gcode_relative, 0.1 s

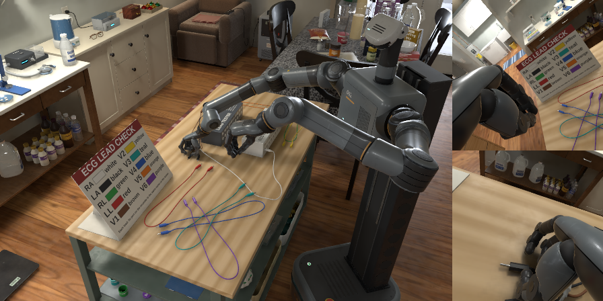R 678 -461 4, 16 26 -95, 64 -76 -10, 11, tips 17 27 107, 26 66 109, 6 44 75, -13 40 67. L 615 140 425, 16 -10 -98, -84 52 -19, 0, tips 16 -42 122, 24 -52 125, 6 -51 124, -13 -52 121. Base. Camera 905 1117 1129, -21 -80 -57, -97 25 0

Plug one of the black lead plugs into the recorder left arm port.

T1 G91 G1 X0.8 Y-0.6 Z0.0 A0.0 B0.0 C0.0 S11.6
